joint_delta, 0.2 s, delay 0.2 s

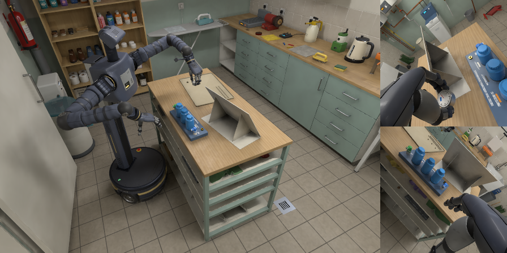R joints 125 89 -114 111 115 -69 -36, 432 -363 1093, 0 0 -100, 56 83 0, 96, tips 15 -12 123, 21 106 124, 4 106 125, -13 107 122, -28 104 102. L joints 110 53 -100 106 91 -58 20, 551 170 1115, -1 1 -100, -81 59 2, 31, tips 16 -23 124, 24 -68 125, 6 -69 125, -10 -42 56, -22 -41 51. Torso joints 728. Base. Camera 994 -1260 1930, -26 73 -63, 96 29 -5

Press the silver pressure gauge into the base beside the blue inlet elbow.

R500500500500500500500500t500500500 L498328509379491500568486t502479494i498512497m500510497r500501500l500500500 B500500500
